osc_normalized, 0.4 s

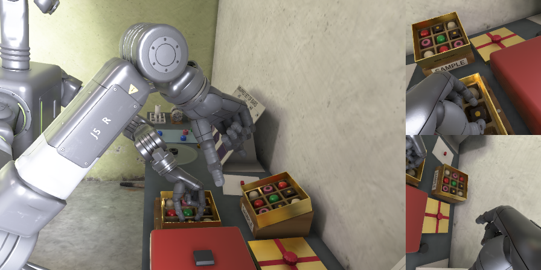R 499 -422 327, 44 -29 -85, 56 83 0, 72, tips 15 -12 123, 16 105 124, 6 44 75, -10 40 66, -21 39 60. L 480 -176 46, 3 -42 -91, -100 -1 -3, 14, tips 15 -26 124, 16 -65 125, 6 -45 64, -10 -42 57, -21 -41 52. Base. Camera 362 -855 542, 18 92 -35, 98 -16 8

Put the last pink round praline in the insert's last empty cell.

[0.000, 0.000, 0.000, 0.000, 0.000, 0.000, -0.50, 0.000, 0.000, 0.000, 0.000, 0.000, 0.000, 0.000, 0.000, 0.000, 0.000, 0.000, 0.000, 0.000, 0.000, 0.000, 0.001, -0.002, 0.048, 0.000, 0.000, 0.000, 0.65, -0.002, 0.007, 0.001, 0.000, -0.017, 0.001, 0.000, 0.010, 0.032, 0.001, 0.022, 0.028, 0.003, 0.013, 0.020, 0.000, 0.000, 0.000]
